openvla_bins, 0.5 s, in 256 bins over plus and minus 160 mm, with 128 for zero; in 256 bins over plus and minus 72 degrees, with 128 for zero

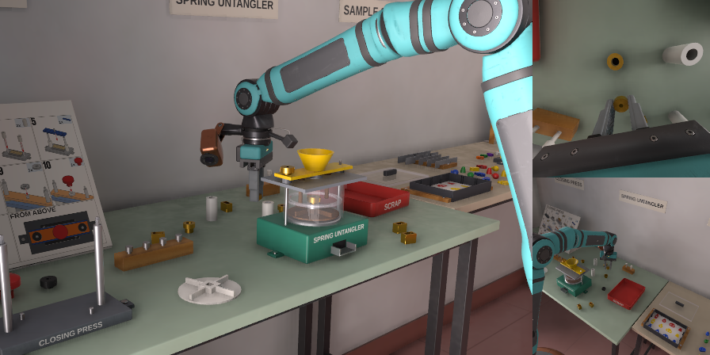R -23 39 1411, -2 98 22, -27 21 -94, 24. Camera 396, 2 -97 -23

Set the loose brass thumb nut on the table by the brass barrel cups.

128 134 130 128 128 128 41
